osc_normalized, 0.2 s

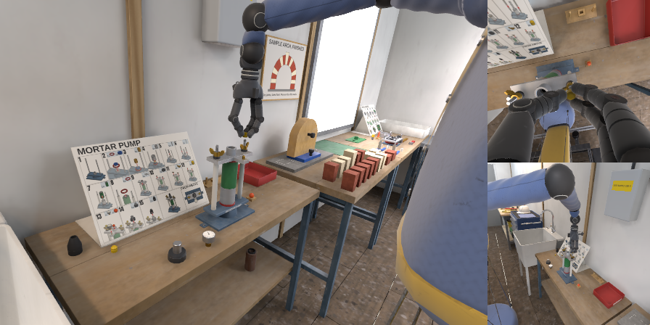R 751 -342 315, 0 0 -100, -27 -96 0, 5, tips 0 -15 176, 15 13 178, -15 13 178. Base. Camera 149 402 528, 59 -74 -33, -76 -65 9

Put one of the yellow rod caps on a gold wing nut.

[0.000, -0.004, -0.034, 0.014, -0.003, 0.000, 1.00, 0.000, 0.000, 0.000, 0.000, 0.000, 0.000, 0.000, 0.000, 0.000, 0.000, 0.000, 0.000]
